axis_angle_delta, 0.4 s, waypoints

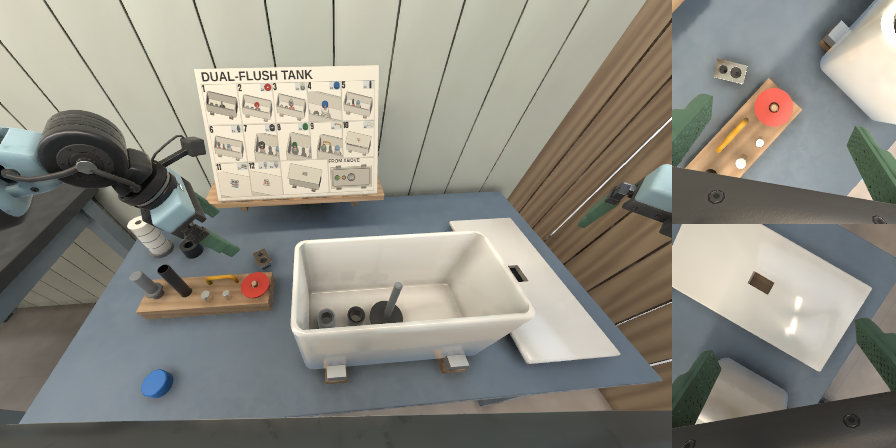R 408 -472 330, 24 -24 -94, -70 -71 0, 110. L 483 212 284, 22 -34 -92, -83 -56 1, 110. Base. Head -1 47. Camera 183 -2 615, 68 -1 -73, -2 -100 0

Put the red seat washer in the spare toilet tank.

right position: 0.0 0.0 0.0
left position: -0.2 -0.6 -15.6; rotation: 0.00 0.00 -1.00 0.5; gripper: 9.0
base: 0.0 0.0 0.0
head: -0.1 0.0
